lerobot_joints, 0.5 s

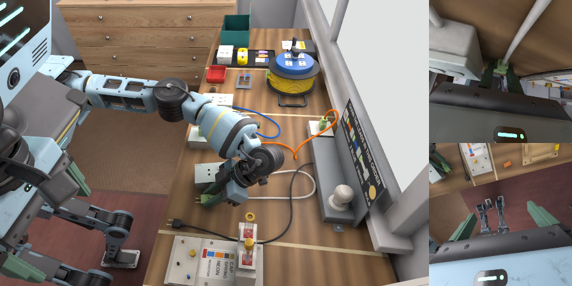R joints 165 41 -82 106 -50 112 -105, 390 -187 314, 0 0 -100, 0 -100 0, 110. L joints 124 4 -100 42 -50 111 -127, 538 56 17, -69 -14 -71, 19 -98 0, 27. Torso joints 263. Base. Camera 634 -314 634, -12 68 -72, 99 13 -5
{"right_j1.pos": 164.5, "right_j2.pos": 41.4, "right_j3.pos": -81.7, "right_j4.pos": 106.2, "right_j5.pos": -50.1, "right_j6.pos": 111.7, "right_j7.pos": -105.0, "right_grip.pos": 100, "left_j1.pos": 124.0, "left_j2.pos": 4.1, "left_j3.pos": -99.6, "left_j4.pos": 41.9, "left_j5.pos": -49.6, "left_j6.pos": 111.3, "left_j7.pos": -127.5, "left_grip.pos": 25, "t1.pos": 263.1, "forward.pos": 0.0, "left.pos": 0.0, "turn_left.pos": 0.0}

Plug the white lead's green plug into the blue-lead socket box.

{"right_j1.pos": 164.5, "right_j2.pos": 41.5, "right_j3.pos": -81.8, "right_j4.pos": 106.3, "right_j5.pos": -50.1, "right_j6.pos": 111.6, "right_j7.pos": -105.0, "right_grip.pos": 100, "left_j1.pos": 129.3, "left_j2.pos": 8.4, "left_j3.pos": -99.0, "left_j4.pos": 52.3, "left_j5.pos": -50.4, "left_j6.pos": 107.0, "left_j7.pos": -123.4, "left_grip.pos": 0, "t1.pos": 263.6, "forward.pos": 0.0, "left.pos": 0.1, "turn_left.pos": 0.0}
